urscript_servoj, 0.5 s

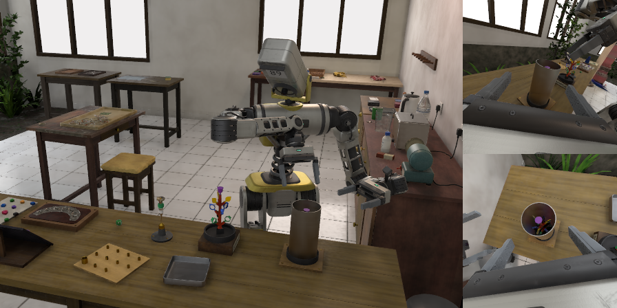R joints 100 19 -91 138 -114 99 -67, 334 -29 1069, 57 4 -82, 7 -100 0, 110. L joints -4 18 13 116 -80 80 -64, 380 145 1017, 29 -95 -9, -96 -30 0, 110. Torso joints 462. Base. Camera 1675 -481 1649, -93 14 -33, 14 99 2
servoj([1.7377, 0.3300, -1.5850, 2.4021, -1.9905, 1.7322, -1.1679]) # right
rq_move(0) # right
servoj([-0.0721, 0.3222, 0.2250, 2.0228, -1.3924, 1.3886, -1.1153]) # left
rq_move(0) # left
set_torso([0.462])
set_base([0.000, 0.000, 0.0000])

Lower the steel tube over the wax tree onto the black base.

halt
